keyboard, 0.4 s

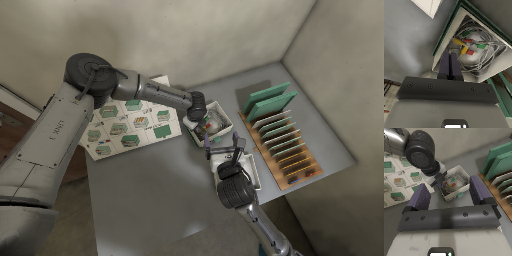R 94 536 201, -11 32 94, 99 0 11, 85. L 13 704 326, 0 100 0, 68 0 73, 3. Base. Head 17 66. Camera 804, 0 91 41, 100 0 0

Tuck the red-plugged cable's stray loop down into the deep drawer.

L> d2 w3 e16
